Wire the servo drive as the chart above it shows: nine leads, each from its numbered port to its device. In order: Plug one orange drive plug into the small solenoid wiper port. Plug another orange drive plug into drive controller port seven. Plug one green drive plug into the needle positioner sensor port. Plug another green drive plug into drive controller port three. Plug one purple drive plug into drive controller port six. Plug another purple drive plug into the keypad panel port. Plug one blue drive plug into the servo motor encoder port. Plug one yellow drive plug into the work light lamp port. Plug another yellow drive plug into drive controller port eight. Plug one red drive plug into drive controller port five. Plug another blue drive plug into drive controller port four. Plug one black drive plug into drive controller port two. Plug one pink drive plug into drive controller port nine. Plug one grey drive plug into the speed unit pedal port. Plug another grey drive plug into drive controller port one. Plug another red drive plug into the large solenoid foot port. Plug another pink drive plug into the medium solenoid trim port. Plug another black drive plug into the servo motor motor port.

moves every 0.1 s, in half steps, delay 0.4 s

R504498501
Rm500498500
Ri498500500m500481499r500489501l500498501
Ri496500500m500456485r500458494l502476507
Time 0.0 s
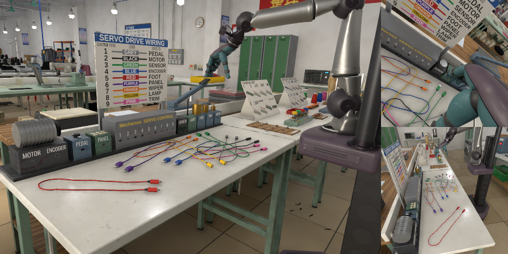C515 R528524536500600500431500572096t515488623i521606624m504606625r487607622l472604602e634457496

Ri495500500m502445462r502437467l506446496
R503498499m502460457r503450448l507440468
Ri498500500m502483470l505462455
Rl501489465
Rm500499494l500500486
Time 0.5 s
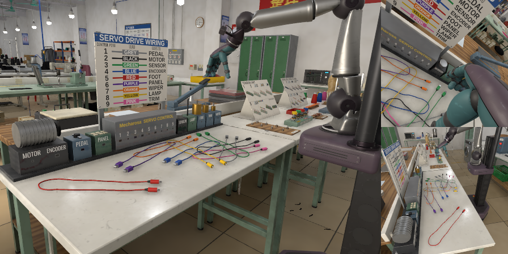C515 R528524536500600500431500572085t515488623i518605624m504571617r487576620l473588608e634457496

Rm500500495r500501495l500501494
B502503501
B507510502
B514519504
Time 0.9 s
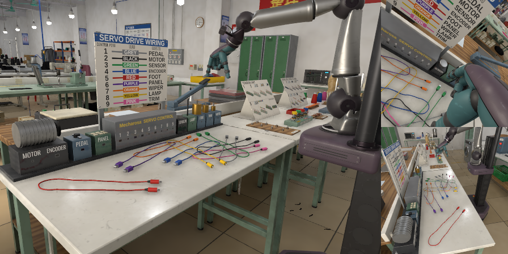C515 R528524536500600500431500572072t515488623i515605624m506543579r490539571l478538564e634457496

B522528506
B528537508
B532543509
B535548510
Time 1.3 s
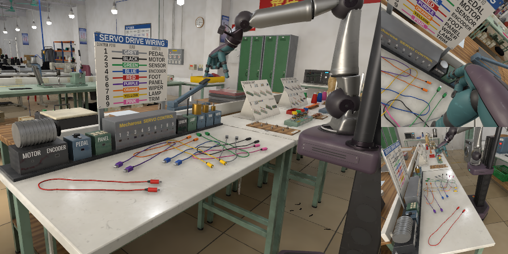C515 R525523535500600500431500572072t515488623i515605624m506544574r490540566l478539560e632457496

B538551511
B539553512
B538552512
B536549511
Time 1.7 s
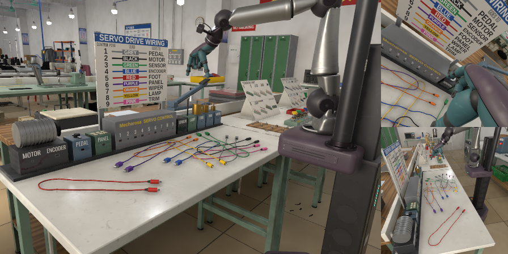C515 R503524529500600500429500570072t515488623i515605624m506543574r490540566l478539560e613457493

B533545510
B529539508
B524531507
B517522505
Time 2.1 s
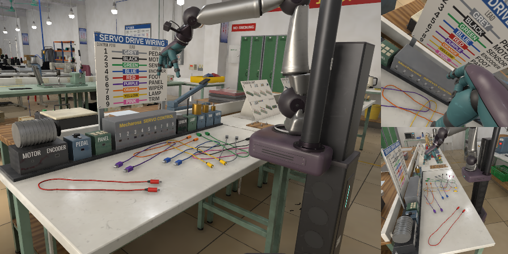C515 R473524520500600500426500568072t515488623i515606624m506543574r490540566l478539560e585457488

B510513503
hold
hold
hold
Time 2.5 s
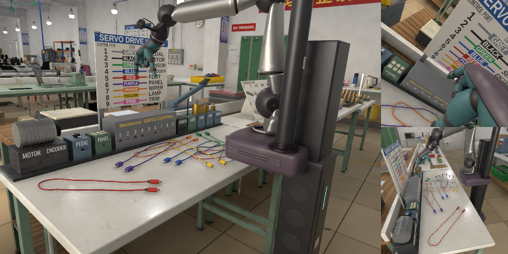C515 R451524513500600500425500566072t515488623i515606624m506543574r490540566l478539560e561457482

hold
hold
hold
hold
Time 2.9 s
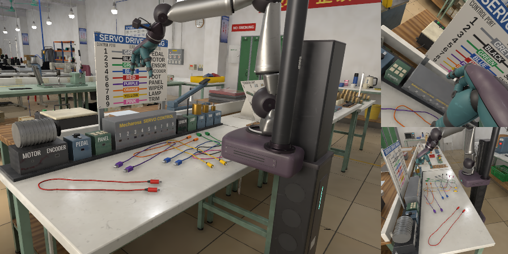C515 R451523512500600500425500566072t515488623i515606624m506543574r490540566l478539560e560457482

hold
hold
Re501500509
hold
Re501500518
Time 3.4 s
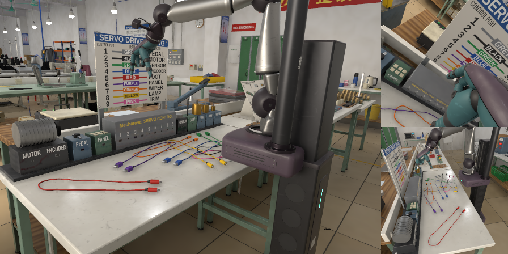C515 R450524512500600500424500566072t515488623i515606624m506543574r490540566l478539560e559457482

hold
Re502502522
hold
Re504502523
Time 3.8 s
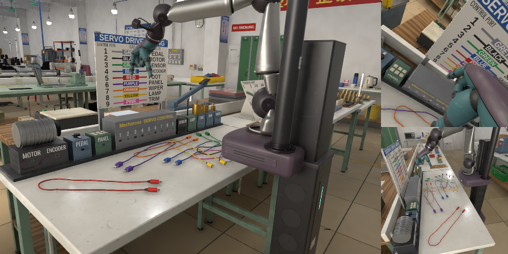C515 R450524512500600500425500566072t515488623i515606624m506543574r490540566l478539560e559457483

hold
Re502502527
hold
Re503502531
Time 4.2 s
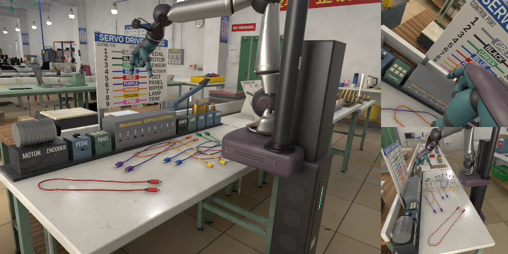C515 R450524512500600500425500566072t515488623i515606624m506543574r490540566l478539560e560457486

Re502504533
Re502506538
Rt500502501i500498501e502506538
R517512507497504503500t500512501i500489501
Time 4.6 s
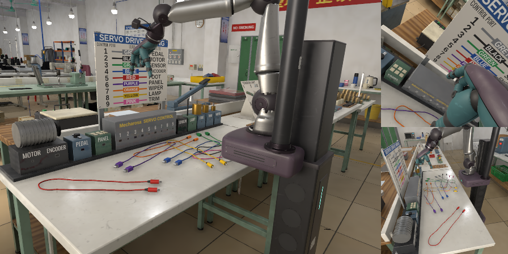C515 R450524512500600500425500566072t515488623i515606624m506543574r490540566l478539560e560457489

R536532517493508506500i500488501
R561560531489516511500t500513501i500488498
R582580542486522514500i500488488
R598596550484526517500t500503498i501486483
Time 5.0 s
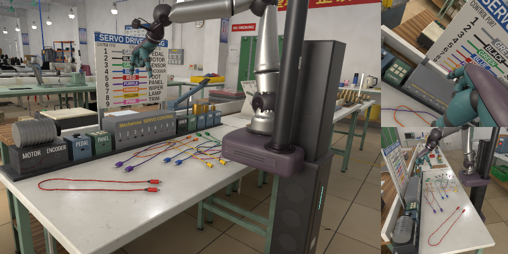C515 R450524512500600500425500566070t515489623i515604624m506543574r490540566l478539560e561458495

R605604555484528519500t500506493i501489486
R609606556483528521500t500510485i501490494
R609606556484530524500t501510484i501490499
R609606556484530524500t500510488i500495499
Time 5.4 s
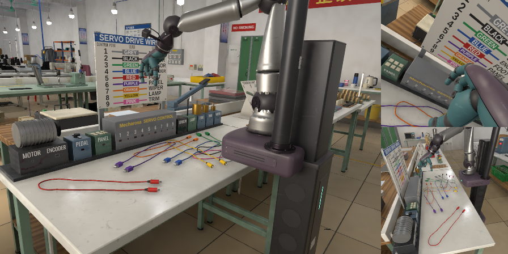C515 R459534517494600494431500572045t515503625i516584618m506543574r490540566l478539560e566456489

R610608555487530523500t501510495i500497500
R590588545490524520500i500499500
R565560530495518513500t500504499i501492498m500500498r500500498l500501499
R542536519497510507500t500501500i500499500m501500500r500500499l500501500
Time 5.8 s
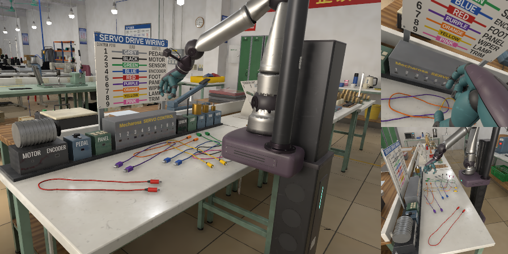C515 R476551526481597486443500582027t516515609i517570608m506543574r490540566l478539560e571456477

R530526512499508504500t500501500i500499500m500500501
R523522512498506506500t501500500i499503501r500500501e504500523
R523520512498506506500t501502500e507500526
R523520512498506506500i500501500e508502529
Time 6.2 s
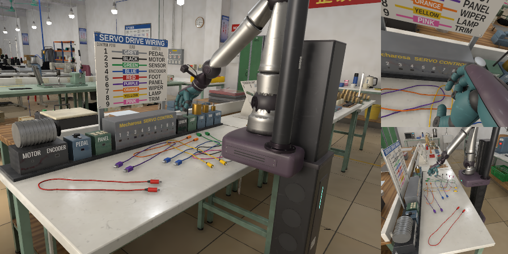C515 R489565533469594484454500589016t517524606i518565607m506543573r490540565l478539559e570456479

R523518512498506506500e507502531
R522520509498504506500e506502528
R528526511498506506500e506504539
R538536517496510509500e509506558
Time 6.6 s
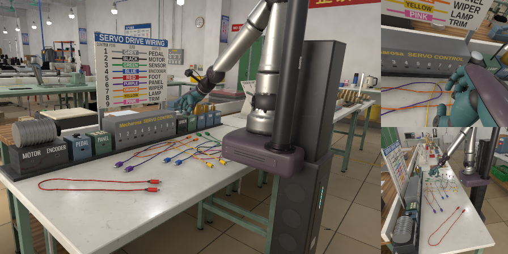C515 R493569535466593484458500591015t517525607i517568608m506543575r490540566l478540560e570456484

R538536517496510509500e510508560
R527526513e509506542
Re505504519
hold
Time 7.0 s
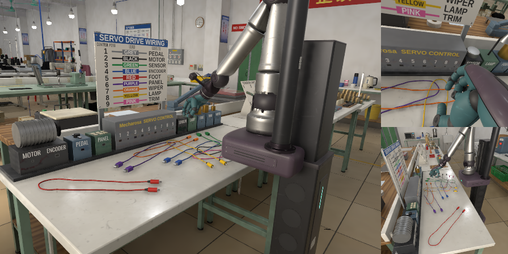C515 R497574537462591484461500592015t517526607i517568608m506543575r490540566l478540560e572457490

hold
hold
hold
hold
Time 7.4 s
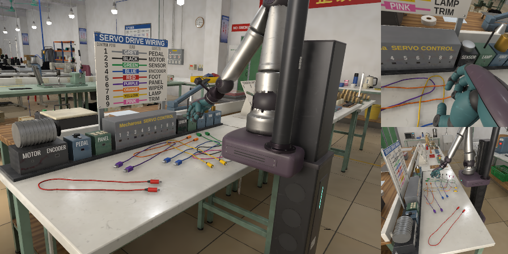C515 R500577538459590484464500593015t517526607i517568608m506543575r490540566l478540560e573458496

R502498501
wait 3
R503504503501514498500
R503508508500528496500e468496487
R503512510500540496500
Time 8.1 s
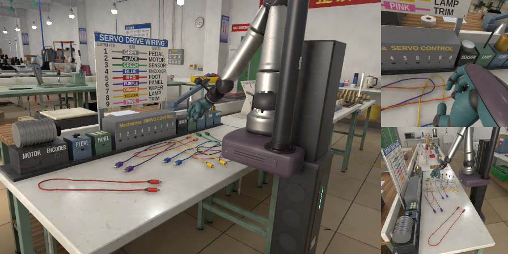C515 R500577538459590484464500593015t517526607i517568608m506543575r490540566l478540560e573458496

R504514512500546496500
R507514514502548494500
R509516516500556494500
R508518518499566491500
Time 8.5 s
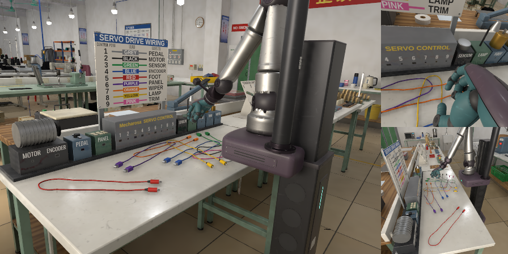C515 R500578539458590488472500596015t517526607i517568608m506543575r490540566l478540560e570457495

R509520521497576490500
R509520521496584490500
R509518521496586490500
R506516522496586490500
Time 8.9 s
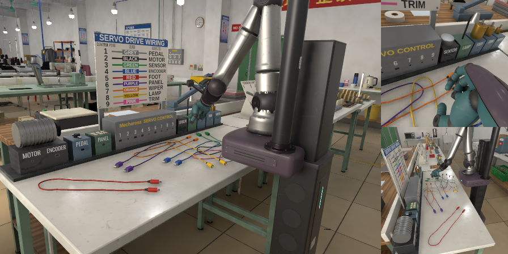C515 R500580542459591500500500600015t517526607i517568608m506543575r490540566l478540560e564457495

R504516521493586491500
R504514523493586491500
R504514523492586493500
R505512526491586494500
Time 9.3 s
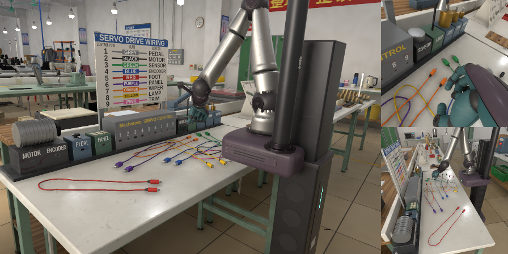C515 R502583548469593518550500587015t517526606i517568608m506543575r490540566l478540560e552462505

R504512527491586496500
R503512529491586496500
R503514529491584496500
R503518529492582499500
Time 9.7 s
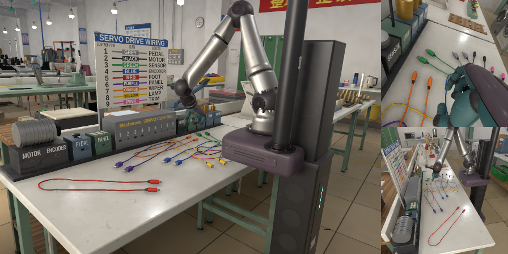C515 R502585551482595525582500558015t517526606i517568608m506543575r490540566l478540560e544466513

R504526527492578499500
R505536526491572501500
R506544524493568501500
R506548524493564501500
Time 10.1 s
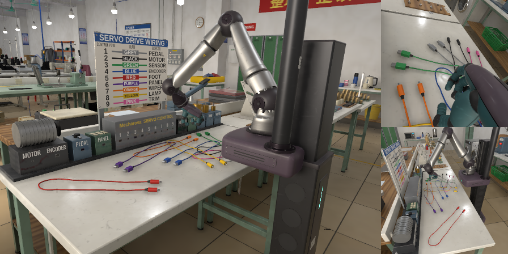C515 R503588557498597525600500507015t517526606i517568608m506543575r490540566l478540560e536476524

R504548521495560502500
R505546519494552504500e504554555
R505536515497542503500e511544548
R504522510
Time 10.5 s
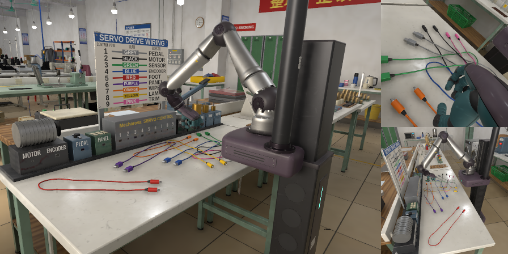C515 R504594560506598520596500471015t517526607i517568608m506543575r490540566l478540560e533483531

hold
hold
R501500498
hold
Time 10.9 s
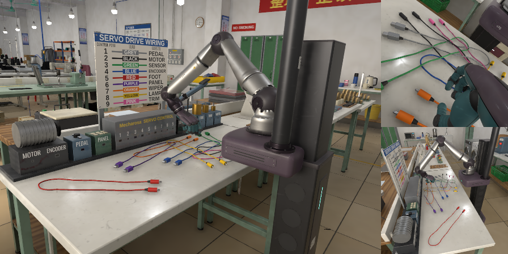C515 R505601563511598515583499444015t517526607i517568608m506543575r490540566l478540560e533492541

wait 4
R503498499
hold
hold
R511512511500502500500
R520526525502504501500
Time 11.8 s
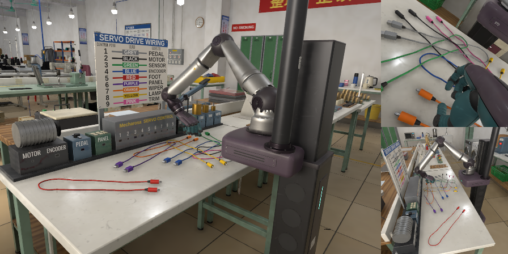C515 R505601563511598514582500443015t517526606i517568608m506543575r490540566l478540560e533493541

R524536531
R522538526503502499500
R515534517
R510530508
R505520504
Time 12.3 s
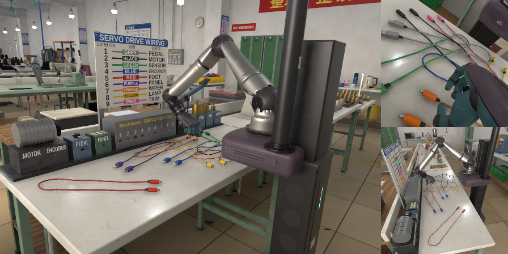C515 R507605566511598515581500442015t517526606i517568608m506543575r490540566l478540560e533495543

hold
hold
Rt500505500i500495500
hold
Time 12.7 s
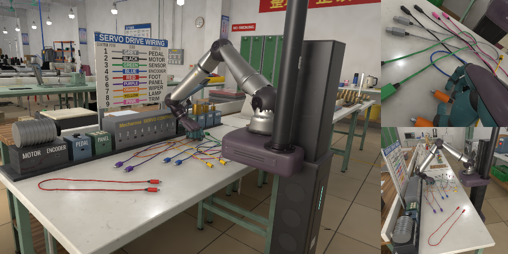C515 R508610569511598515581500441015t517526606i517568608m506543575r490540566l478540560e533498545

Ri501495500
Ri501495500
Ri501495500
Rt500502500i500495500
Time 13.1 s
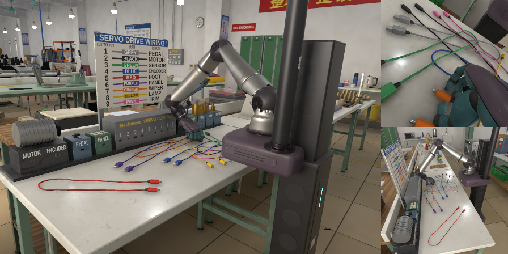C515 R508610569511598516581500441012t518528606i517565608m506543575r490540566l478540560e533498545

Rt500503500i500495500
Rt500504500i500495500
Rt500501499i500498499m500500499
Rt500505497i501494496m500500497r500500497l501500498
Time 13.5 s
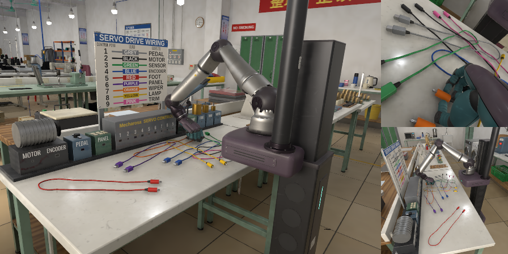C515 R508610569511598516581500441005t518531606i518559608m506543575r490540566l478540560e533498545

Rt501509495i502491494
Rt501510495m500500497r500500497l501500497
Rt501510496i502489495m500500497r500500497
Rt501508497i502491496m500500497r500500497l500500498
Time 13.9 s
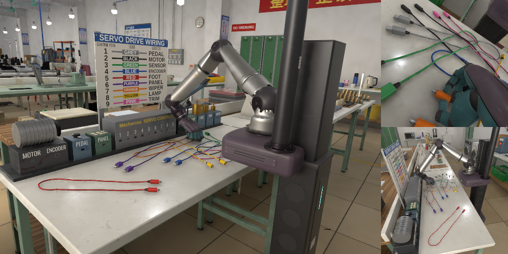C515 R509610569511598515581500441003t517533606i518557608m506543573r490540565l479540559e533498545

Rt500504499i501494498m500500497r500500497l500500498
Ri501495498m500500497r500500497l500500498
Ri500494497m500500497l500501498
Rt501505497i501493496m500500497r500501497l500501498
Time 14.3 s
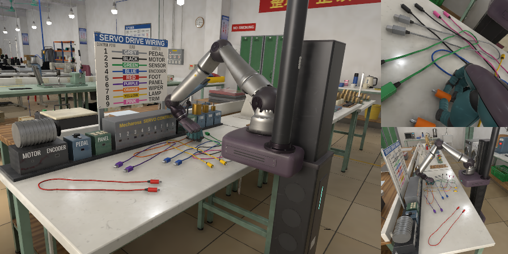C515 R508610569511598516581500441001t518534606i519557608m506543569r490540561l479540556e533498545

Rt501506497i501492496m500500497l500501498
Rt501508496i502491495m500501498l500501498
Rr499501499l500501498
R502488501t501509496i502490495m500501499
